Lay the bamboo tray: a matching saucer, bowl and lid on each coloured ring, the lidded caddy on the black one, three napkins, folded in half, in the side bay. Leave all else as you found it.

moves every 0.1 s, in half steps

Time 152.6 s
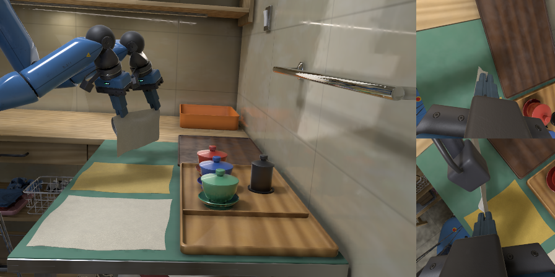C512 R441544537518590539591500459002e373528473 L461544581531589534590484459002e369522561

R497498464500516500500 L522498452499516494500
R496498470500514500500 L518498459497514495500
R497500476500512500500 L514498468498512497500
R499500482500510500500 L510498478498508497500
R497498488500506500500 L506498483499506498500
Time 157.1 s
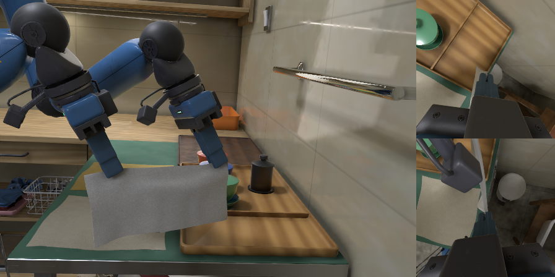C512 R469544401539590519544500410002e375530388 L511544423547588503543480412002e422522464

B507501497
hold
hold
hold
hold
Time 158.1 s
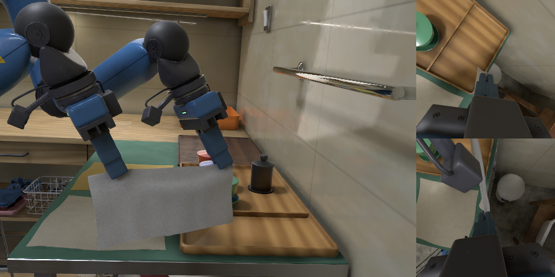C512 R470544401539590519543500410002e377530387 L512544422548588503543480412002e424522463

hold
hold
hold
hold
hold
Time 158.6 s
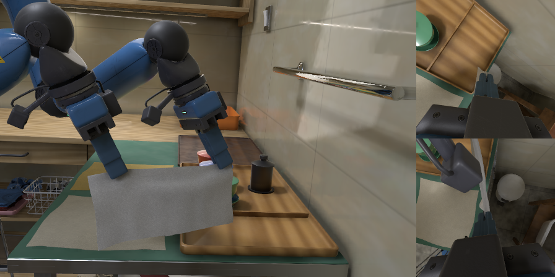C512 R470544401539590519543500410002e377530387 L512544422548588503543480412002e424522463

hold
hold
hold
hold
hold
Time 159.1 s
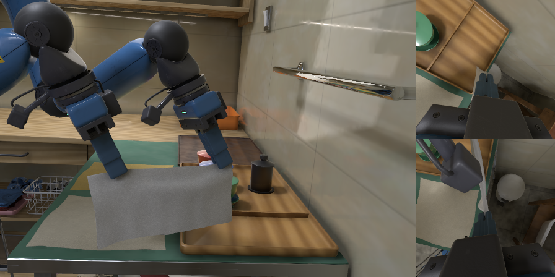C512 R470544401539590519543500410002e377530387 L512544422548588503543480412002e424522463

hold
hold
R507500500500502500500 L508500498499502498500
R514500501500504500500 L518500494499504498500
R522498501500506500500 L526500494496506498500
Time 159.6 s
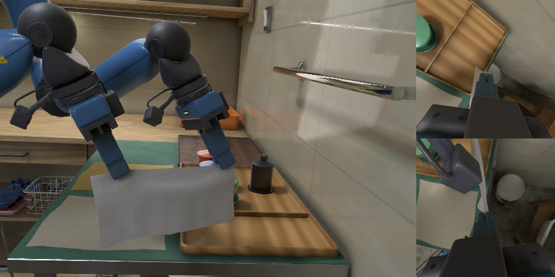C512 R471544401540590518542500409002e378530387 L514544421548588502541479411002e425521463

R529498501500508500500 L534500491495508499500
R537500504500510500500 L543500491493510497500
R543500505499512498500 L549498489492512495500
R544500504499512498500 L552500485492512495500
R546498503502512499500 L555500486492512495500
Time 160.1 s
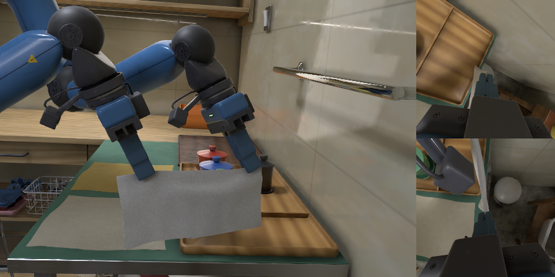C512 R482544401542590514533500406002e386527388 L526544418550586492532472409002e432518462

R547500505502512499500 L553500487491512496500
R545502506499514498500 L552500490491512496500
R546502507499514498500 L554502489491512496500
R547502509500512500500 L554502489491512496500
R547502509500512500500 L552502490491512496500
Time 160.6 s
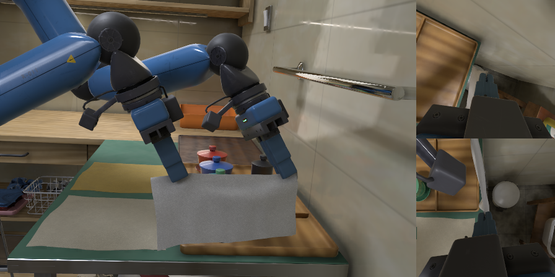C512 R495545403543590510522500402002e396522390 L541545414551584479521464409002e441511462

R548504511499514498500 L551504493491512496500
R548504514499512498500 L552506494491512496500
R543504514502512499500 L549506496491512496500
R539506514502510499500 L539504500492510498500
R530506515500508500500 L533504504492508498500
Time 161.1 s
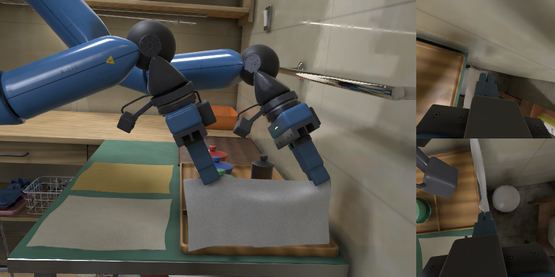C512 R508547407545589505511500401002e405516393 L555547413549580467510456411002e452502462

R522506513500506500500 L523504503495506499500
R512504509500504500500 L514504503497504499500
R505502504 L508502502
L501500502
hold
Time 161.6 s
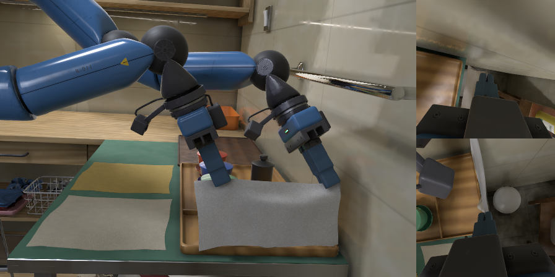C512 R511548409545589503508500400002e408514395 L559548414548579463507454412002e455499463

hold
hold
hold
L501500497
hold
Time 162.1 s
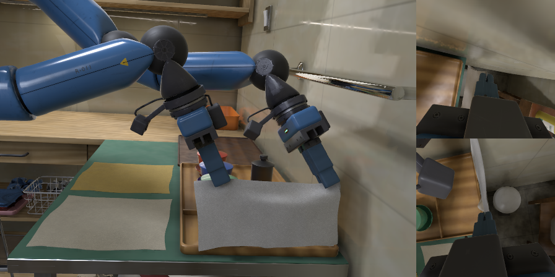C512 R511548409545589503508500400002e408514395 L559548413548579463507454412002e455499463

hold
hold
hold
hold
R499506503 L501506502
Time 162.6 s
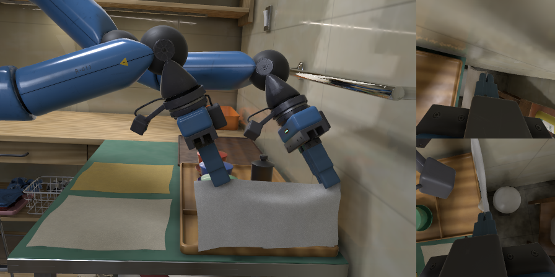C512 R511548409545589503508500400002e408514395 L559548413548579463507454412002e455498463

R499516503 L499516503
R499520505 L499520505
R497520511499500498500 L499522510
R497520514 L498520513497500499500
R498518515 L499518517
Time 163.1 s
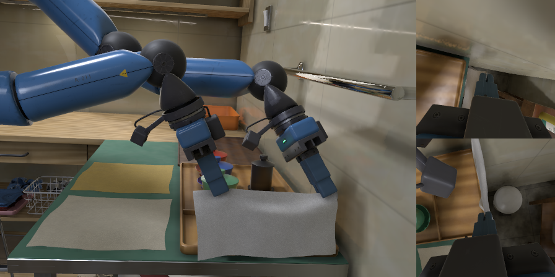C512 R511553411545589503508499400002e407515396 L558553415548579462507453412002e455499464

R498514520497502499500 L498516520
R497512523 L499514522
R497510523498500501500 L499510522
R497508523498500501500 L497508523
R495508524497500499500 L496508525
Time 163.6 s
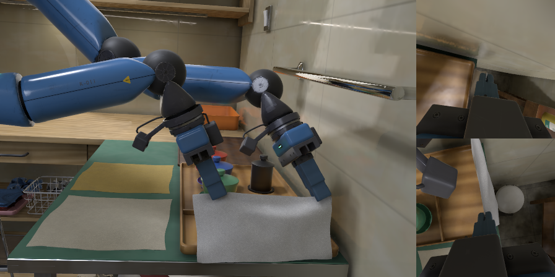C512 R511557417545589501507497400002e407515399 L558557421548579462507453412002e454502467

R496506525497500499500 L498508524497500499500
R495508524497500499500 L497508523
R497508523497500499500 L497508523
R497510523 L497510523
R497510523497500499500 L499510522
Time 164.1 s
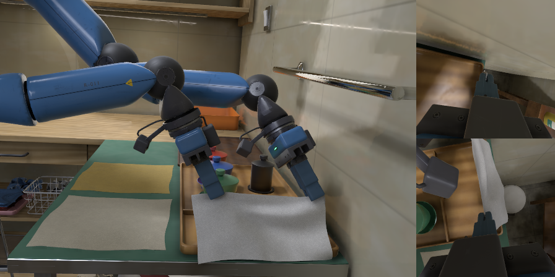C512 R510559423546589499507495400002e407514402 L557560428549578461507452413002e452505471

R496512521496500500500 L498512520497500499500
R496512521 L498512520
R498514520497500499500 L499514522
R498514520496500500500 L498514520
R496514521 L498516520
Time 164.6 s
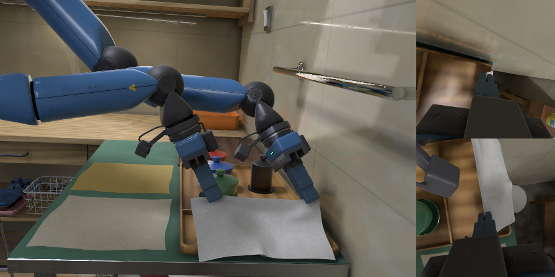C512 R510563429546589496507491401002e407513405 L557563433549578460507451413002e451507474

R497514518497500499500 L498516520497500499500
R497516518497500499500 L498516520
R498516520497500499500 L499514517
R497516518496500500500 L499516517
R497516518 L498516520497500499500
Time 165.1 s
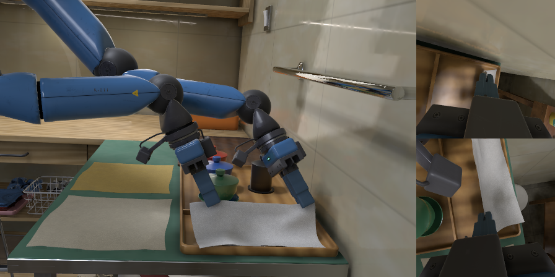C512 R509568434546589493507488401002e408511409 L556568439549577459507450414002e451508477

R498516520497500499500 L498516520
R498514520497500499500 L499516517
R497514518497500499500 L499516517
R497516518497500499500 L498516520
R497516518497500499500 L498516520497500499500
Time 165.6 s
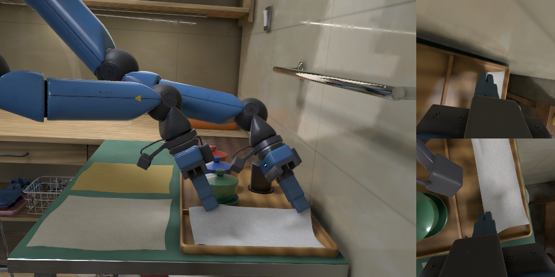C512 R509573440546588491508486401002e409509412 L556573444549576458506449414002e451508479

R497516518497500499500 L497516518
R497516518496500500500 L499514517
R498514520 L499514517
R499512517 L499514517
R497510511497500499500 L498512513497500499500
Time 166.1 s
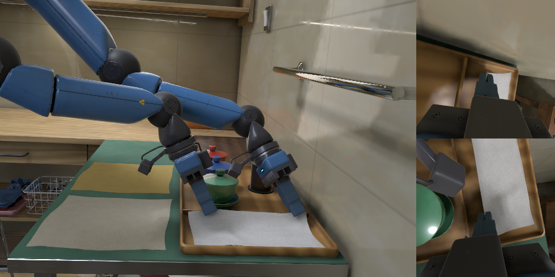C512 R508577445547588489508483402002e412504416 L555577449549576457506448415002e451508482

R497504507
L499500503
hold
hold
R499502503 L499500503
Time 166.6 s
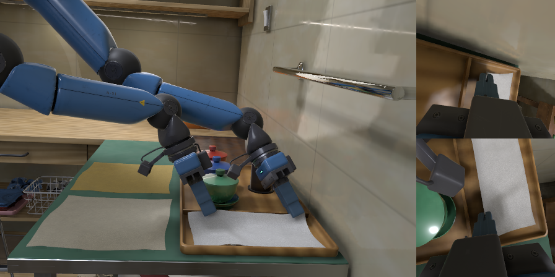C512 R508578446547588488508482402002e413504417 L555578450549575456506447416002e451508482

R500504507497502499500 L500502507
R499502510496500500500 L501502509
R498500508496500500500 L500502507
hold
L500500500
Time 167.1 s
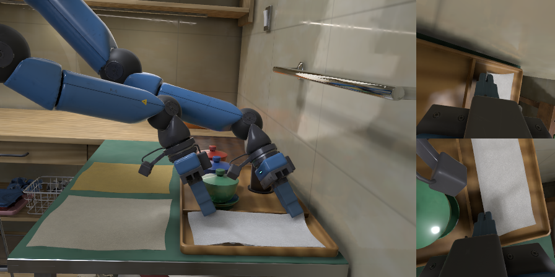C512 R508579447547587485507480402002e414500420 L555579452549575456507446416002e451508483

hold
hold
hold
R498500501500500500514 L500498500500500500514
hold
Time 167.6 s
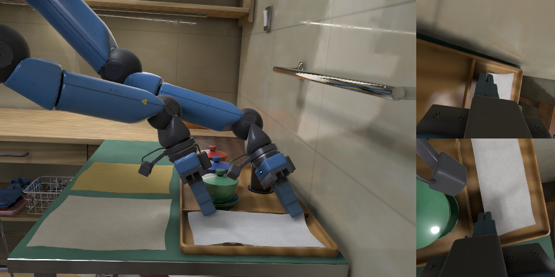C512 R508579447547587485507480402002e414501420 L555579451549575456507447416002e451507483

hold
hold
hold
hold
hold
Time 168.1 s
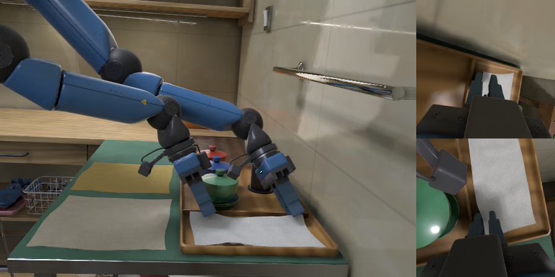C512 R508579447547587485507480402016e414501420 L555579451549575456507447416016e452507483

hold
R500492504 L498494504502500499500
R500486507 L498486508503500501500
R498478508 L498478508503500501500
R495474508503500501500 L498472508503500501500
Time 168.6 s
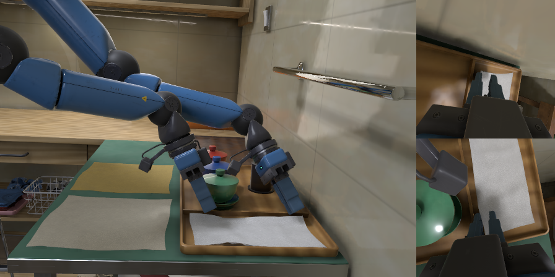C512 R508576449547587485507480402016e413501420 L555576453549576457507448415016e450509484

R495472503505500501500 L495472503503500501500
R493474497507500500500 L493474497504500500500
R493474492507500500500 L493474492
R491476489505500501500 L492474491
R491476489505500501500 L491476489503500501500
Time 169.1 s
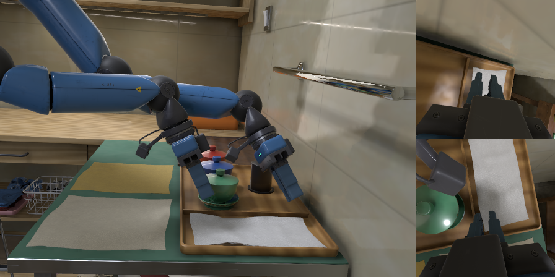C512 R506568448546588491507486401016e409508416 L553569452549577459507450414016e446513483

R491476489506500499500 L491476489
R490478487506500499500 L489476490503500501500
R490478487504500500500 L488478488
R492482491503500501500 L491482489502500499500
R493488492503500501500 L495486491502500499500
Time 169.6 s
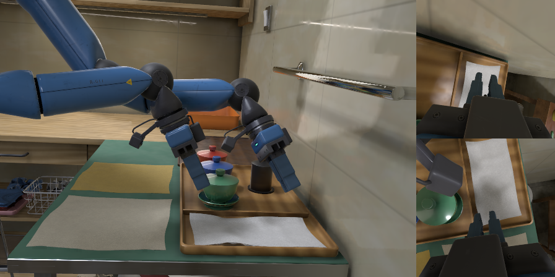C512 R503562445546588495508490401016e405512412 L551563449549578461507452412016e443515482

R497492495 L498492497
hold
L500500500
hold
hold
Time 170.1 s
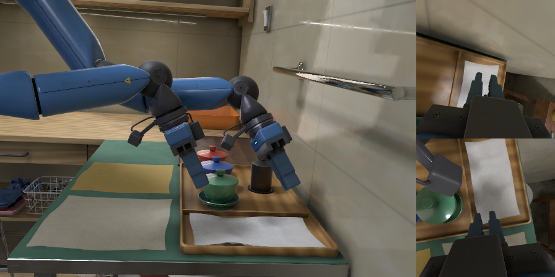C512 R503562444546589496508491401016e404513411 L551562448549578462507453412016e443515481

R497494495501498502500 L497494499503498501500
R494490490501494502505 L493488500505494501505
R490486483503490501500 L487484498505490501500
R486482476503486501508 L485482498508488502508
R485478471504482502500 L481478500511484503500
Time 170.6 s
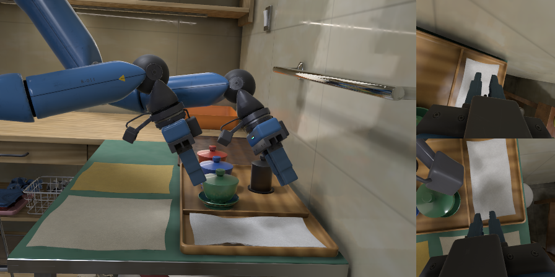C512 R501558441546589501515493401016e402516408 L548559448550581469513457411024e440517480

R484480470504480502511 L480478502511480503503
R486482469504480502500 L479482503510478506500
R487484470502478503503 L480484505510478506503
R488486472502478503500 L480486505510478506500
R491488473502478503503 L478488506510478506500
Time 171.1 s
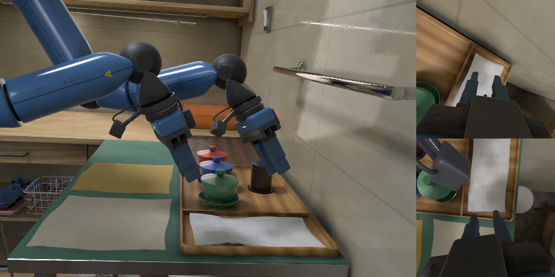C512 R497554432542590512535497406030e399519401 L542554450551585488533467412030e436518476

R491488473502478503500 L477488509510480506500
R491490473501478502500 L477490509510480508505
R494492474499478503500 L476490507510478508500
R495492475499478503504 L478492506509478507500
R496494477499478503500 L476494507507478508500
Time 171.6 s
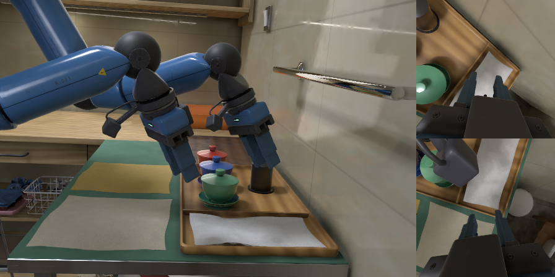C512 R495551425536591521554498416037e399520396 L536551452546589506553478418035e435518473

R496496477499478503500 L476494510507478508504
R498494478501478502500 L475494508508478509500
R498494478499478503504 L475496508508478509500
R499496479499478503500 L474496506505478509500
R500496481499478503500 L474496506505478509504
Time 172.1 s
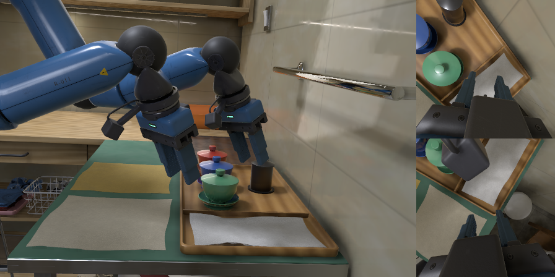C512 R494550419528592528571500430041e402519393 L529550454536591520571487430039e436518470

R500498481498478501500 L474496506505478509500
R500498481498478501504 L472498507505478509500
R501498483498478501500 L472500507503478510500
R501498483498478501500 L473500505503478510503
R502500487498482501500 L475498505503480510500
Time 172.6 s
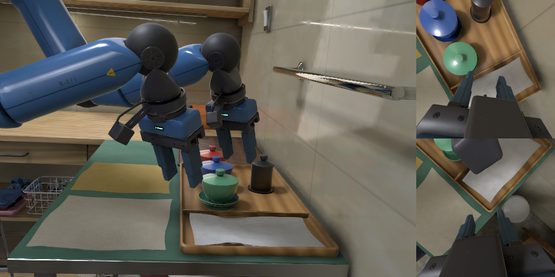C512 R495550414521592532585500447045e406516390 L522549456523592530584496447046e437516468

R504498491498486501500 L480498502502484508500
R501498495498492501500 L489498502
hold
L498500501
hold
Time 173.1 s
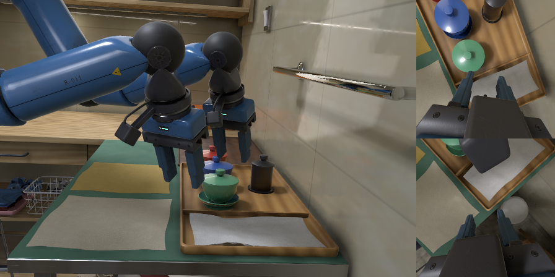C512 R495549413518593533588500452045e407515389 L519549456518593533588500453046e438516467

B499500501
B496500507
B489500520
B481500534
B475500547
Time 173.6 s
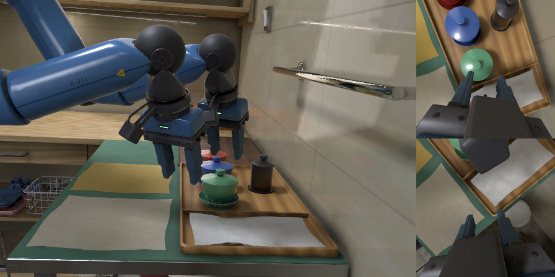C512 R493550422516593534591500458045e406515394 L514550467515593534591501458046e432516474

B469500557
B465500565
R497498499 B462499569
B462498571
B463498570
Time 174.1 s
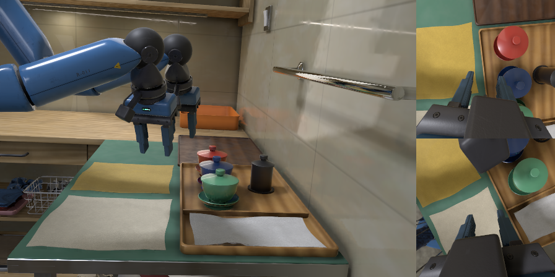C512 R475549463507593537598500481045e398515414 L484550512507593536598500482046e403516497

B465499566
B469500558
B475500548
B481500536
B488500522
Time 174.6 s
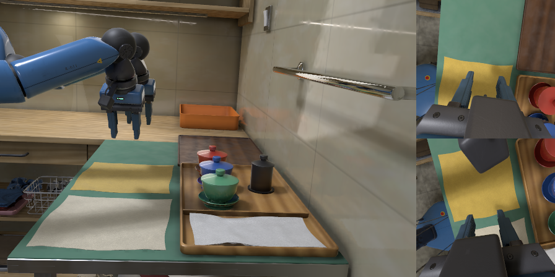C512 R452549492500593537600499502045e388515428 L451549542500593537600500502046e376516511

B496500509
hold
hold
hold
hold
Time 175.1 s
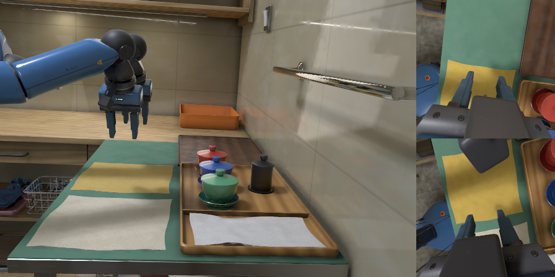C512 R452550494499593537600500503045e387515429 L450550543498593537600500504046e374516512

hold
hold
hold
hold
hold
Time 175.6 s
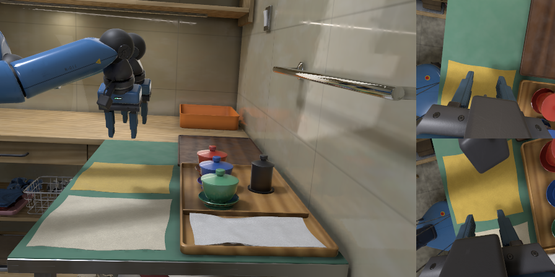C512 R451549494499593537600500503045e387515429 L449549543499593537600500504046e374516512

R500506500 L498506501
R498514501 L498514501
R497524499 L498524501
R498532501 L500530500
R500540500497500499500 L500540500497500499500
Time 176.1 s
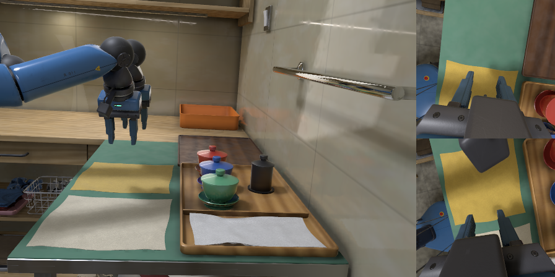C512 R451555494499593537600500503045e386516429 L449554544499593537600500504046e373517512

R500544500 L497546499
R498550501 L497552502
R498554501498500501500 L498554501497500499500
R498550501 L497550499
R500544500499500498500 L500544500
